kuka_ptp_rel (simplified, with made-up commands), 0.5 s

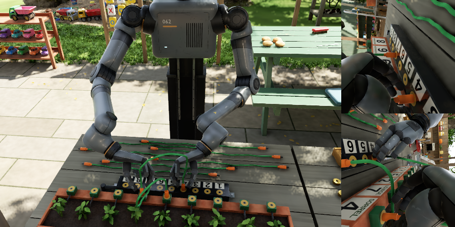R joints 37 30 -27 70 91 -59 -115, 681 -111 135, 60 30 -74, -36 93 9, 27, tips 17 25 123, 26 70 125, 6 68 125, -13 41 68. L joints 13 17 -34 91 43 -37 -80, 594 27 57, 67 -7 -74, 3 100 -7, 27, tips 17 -25 124, 25 -68 124, 6 -68 125, -13 -40 68. Torso joints 755. Base. Camera 1343 85 879, -82 -10 -56, -10 99 -4

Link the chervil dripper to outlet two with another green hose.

R: PTP_REL {A1 -15.79, A2 13.34, A3 4.10, A4 28.25, A5 0.37, A6 0.99, A7 10.62}
R: GRIP(26.2)
R: SET_index({index_x -0.3, index_y -2.5, index_z -0.4})
L: PTP_REL {A1 -7.70, A2 1.85, A3 -0.23, A4 11.86, A5 -6.30, A6 -3.37, A7 4.57}
L: GRIP(27.0)
L: SET_ring({ring_x 0.0, ring_y 0.1, ring_z -1.5})
